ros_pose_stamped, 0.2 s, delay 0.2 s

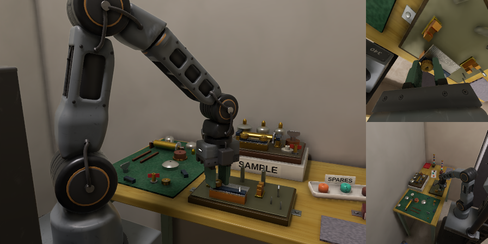R 327 -180 930, 0 0 -100, 78 -63 0, 27. Base. Camera -324 -426 1261, 86 45 -25, 46 -89 -1
pose: {position: {x: 0.3274, y: -0.1799, z: 0.9301}, orientation: {x: 0.902, y: 0.432, z: -0.002, w: 0.001}}
gripper: {position: 0.0268}
base: {forward: 0.0000, left: 0.0000, turn_left: 0.000}

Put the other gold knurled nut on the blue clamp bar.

pose: {position: {x: 0.3273, y: -0.1799, z: 0.9326}, orientation: {x: 0.903, y: 0.429, z: -0.002, w: 0.002}}
gripper: {position: 0.0322}
